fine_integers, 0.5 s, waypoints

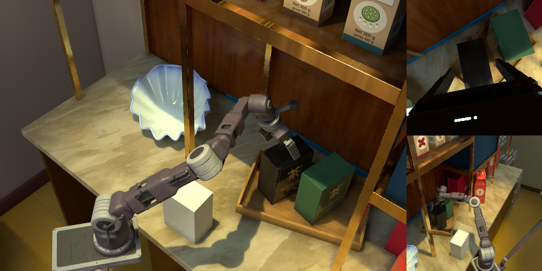R 681 164 1110, 42 15 -89, 34 -94 0, 110. Camera 220 -815 2263, 13 67 -73, 98 -20 0
68132,16424,111031,-29370,-5162,-6970,10973

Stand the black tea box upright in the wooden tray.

68093,16225,111831,-29378,-5164,-6969,10973
